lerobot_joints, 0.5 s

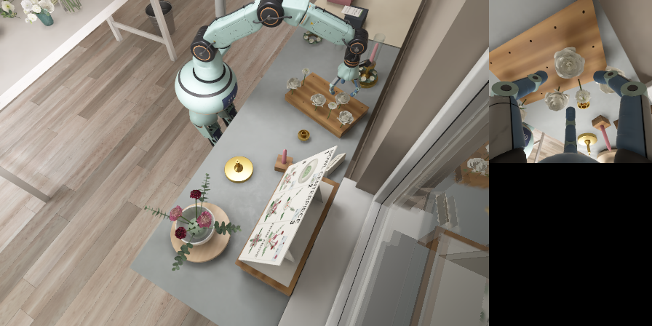R joints -13 44 63 -2 68 85, 609 143 196, -1 -1 -100, 33 -94 0, 80, tips 0 -48 147, 42 24 146, -41 24 146. Torso joints 303. Base. Camera 760 -884 1236, -30 40 -87, 87 49 -7
{"j1.pos": -13.3, "j2.pos": 43.8, "j3.pos": 63.2, "j4.pos": -1.8, "j5.pos": 67.9, "j6.pos": 84.6, "grip.pos": 56, "thumb_x.pos": 0.0, "thumb_y.pos": -48.1, "thumb_z.pos": 146.7, "index_x.pos": 41.6, "index_y.pos": 24.1, "index_z.pos": 146.4, "middle_x.pos": -41.2, "middle_y.pos": 24.1, "middle_z.pos": 146.1, "t1.pos": 303.4, "forward.pos": 0.0, "left.pos": 0.0, "turn_left.pos": 0.0}

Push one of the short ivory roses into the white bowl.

{"j1.pos": -14.3, "j2.pos": 46.1, "j3.pos": 60.3, "j4.pos": -1.7, "j5.pos": 68.2, "j6.pos": 85.7, "grip.pos": 56, "thumb_x.pos": 0.0, "thumb_y.pos": -48.2, "thumb_z.pos": 145.9, "index_x.pos": 41.9, "index_y.pos": 24.3, "index_z.pos": 146.4, "middle_x.pos": -41.4, "middle_y.pos": 24.3, "middle_z.pos": 146.1, "t1.pos": 303.4, "forward.pos": 0.0, "left.pos": 0.0, "turn_left.pos": 0.0}
